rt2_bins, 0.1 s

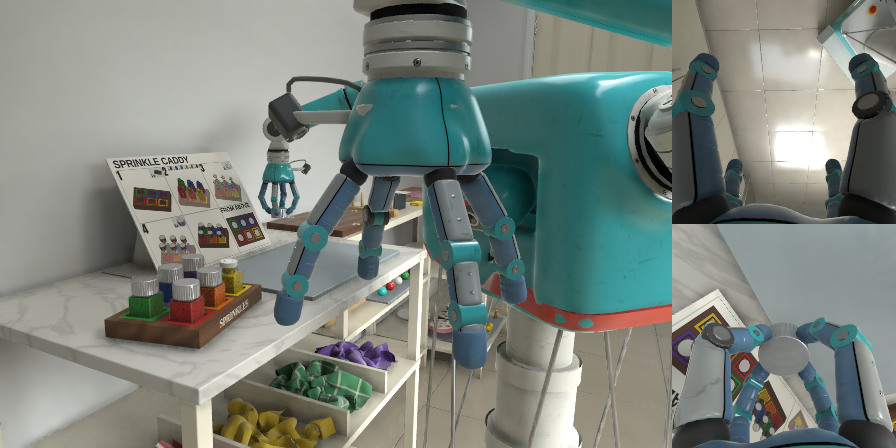R 297 -694 120, -1 0 -100, 40 91 0, 34, tips 0 -24 122, 23 0 122, 0 24 122, -24 0 122. L 393 371 236, 0 0 -100, 0 -100 0, 126, tips 0 73 123, 73 0 123, 0 -73 123, -73 0 123. Base. Camera 515 646 335, -27 -95 -18, -96 27 1

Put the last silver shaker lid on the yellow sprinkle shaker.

0 143 147 128 128 127 159 216 128 128 128 128 128 128 128 128 128 128 128 128 128 128 128 128 128 128 0 128 128 128 128 128 128 128 128 128 128 128 128 128 128 128
